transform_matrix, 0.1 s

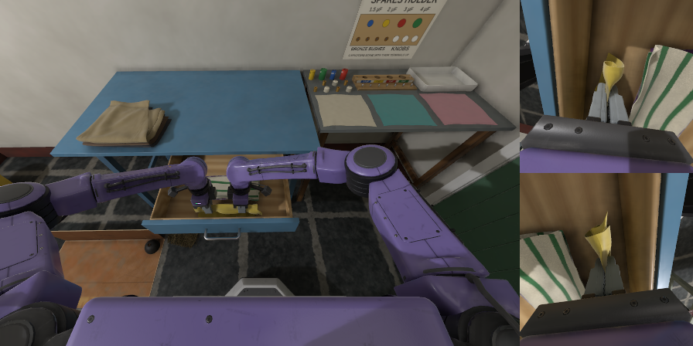R 425 67 733, -14 4 -99, -99 -1 14, 7. L 424 194 732, -14 -4 -99, 99 1 -14, 7. Base. Head 0 55. Camera 122 0 1400, 57 0 -82, 0 -100 0
right matrix: 0.000 -0.990 -0.141 0.425 -0.999 -0.005 0.036 0.067 -0.037 0.141 -0.989 0.733; gripper: 0.007
left matrix: -0.013 0.991 -0.136 0.424 0.999 0.008 -0.036 0.194 -0.035 -0.137 -0.990 0.732; gripper: 0.007
base: 0.000 0.000 0.000
head: 0.000 0.960

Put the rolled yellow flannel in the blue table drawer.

right matrix: 0.000 -0.990 -0.140 0.429 -0.999 -0.005 0.036 0.067 -0.037 0.140 -0.989 0.726; gripper: 0.005
left matrix: -0.013 0.991 -0.135 0.428 0.999 0.008 -0.036 0.194 -0.035 -0.135 -0.990 0.727; gripper: 0.006
